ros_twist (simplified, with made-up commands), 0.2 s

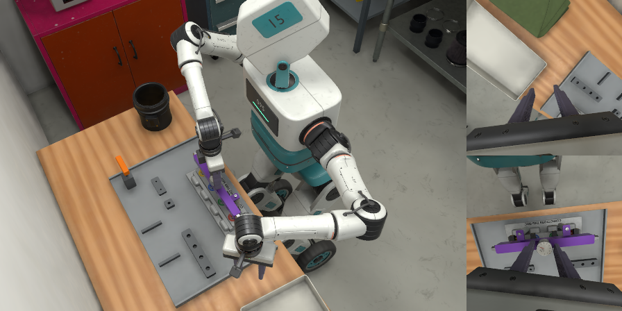R 363 73 159, 0 0 -100, 21 98 0, 50. L 428 426 208, 0 0 -100, 74 -67 0, 50. Base. Camera 652 873 1464, -24 -53 -81, -88 47 -5

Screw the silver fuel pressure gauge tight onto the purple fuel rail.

right_twist: {linear: {x: 0.000, y: -0.001, z: 0.000}, angular: {x: 0.00, y: 0.00, z: 1.91}}
right_gripper: {position: 0.050}
left_twist: {linear: {x: 0.000, y: 0.000, z: 0.000}, angular: {x: 0.00, y: 0.00, z: 0.00}}
left_gripper: {position: 0.050}
cmd_vel: {linear: {x: 0.000, y: 0.000}, angular: {z: 0.00}}
